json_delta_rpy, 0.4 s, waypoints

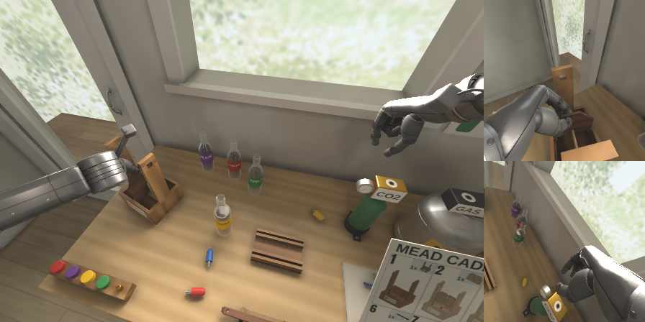R 373 -340 362, 0 0 -100, 99 17 0, 11, tips 15 29 124, 15 65 126, 6 44 74, -10 40 66, -22 39 60. L 516 284 182, 44 -25 -86, -50 -87 -1, 1, tips 15 -38 124, 24 -52 126, 6 -54 125, -10 -43 56, -22 -42 51. Base. Head -5 46. Camera 72 -8 656, 69 -6 -72, -9 -100 0

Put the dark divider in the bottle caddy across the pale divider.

{"right": {"position": {"x": -0.2, "y": 0.2, "z": 0.1}, "thumb": {"thumb_x": 0.2, "thumb_y": 0.6, "thumb_z": 0.0}, "index": {"index_x": -0.1, "index_y": -0.3, "index_z": -0.1}, "middle": {"middle_x": -0.3, "middle_y": 0.4, "middle_z": -0.4}, "ring": {"ring_x": -0.1, "ring_y": 0.0, "ring_z": 0.0}, "little": {"little_x": 0.2, "little_y": 0.0, "little_z": 0.1}}, "left": {"position": {"x": -0.2, "y": -0.9, "z": -6.1}, "grip": 0.00, "thumb": {"thumb_x": 2.7, "thumb_y": -11.1, "thumb_z": -3.8}, "index": {"index_x": -1.9, "index_y": 6.8, "index_z": -2.6}, "middle": {"middle_x": 0.0, "middle_y": 3.9, "middle_z": -1.9}, "ring": {"ring_x": -0.1, "ring_y": -0.2, "ring_z": -0.3}, "little": {"little_x": 0.4, "little_y": 0.0, "little_z": 0.0}}}
